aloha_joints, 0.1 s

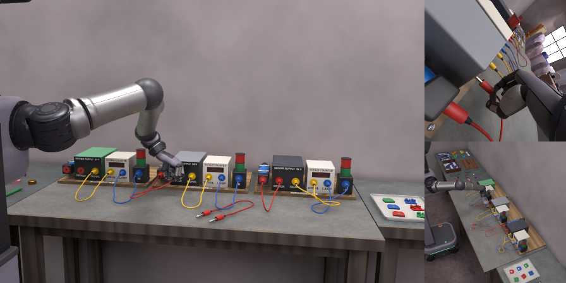R joints 113 40 36 82 84 78 -48, 533 -344 41, 1 0 -100, -7 -100 0, 0, tips 14 31 90, 16 44 91, 6 37 53, -9 36 47. Torso joints 709. Base. Camera -897 -689 469, 97 14 -19, 15 -99 1
[1.968, 0.705, 0.632, 1.425, 1.463, 1.368, -0.837, 0.00, 0.014, 0.031, 0.090, 0.016, 0.044, 0.091, 0.006, 0.037, 0.053, -0.009, 0.036, 0.047, 0.709, 0.000, 0.000, 0.000]

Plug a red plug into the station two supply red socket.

[1.924, 0.657, 0.656, 1.318, 1.492, 1.362, -0.887, 0.00, 0.017, 0.046, 0.082, 0.019, 0.029, 0.081, 0.006, 0.037, 0.053, -0.009, 0.036, 0.047, 0.709, 0.000, 0.000, 0.000]
